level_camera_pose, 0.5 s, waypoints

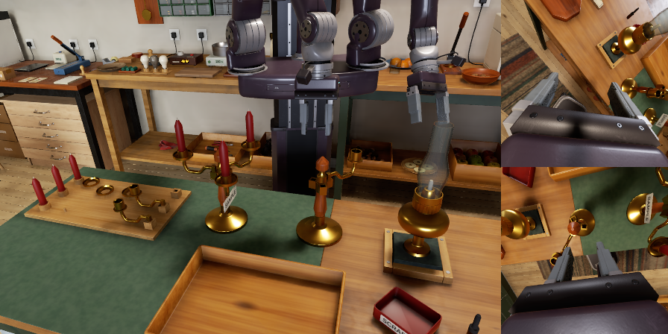R 137 358 804, -1 99 -17, -96 4 28, 45. L 461 398 921, 1 83 -55, -90 -24 -38, 94. Base. Camera 633, -3 49 87, 100 5 0
R534590451499599483404504528045 L615600480501583445410476462094 B500500500

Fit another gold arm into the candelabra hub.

R499583448495592462402504521050 L615599480502583444410477462094
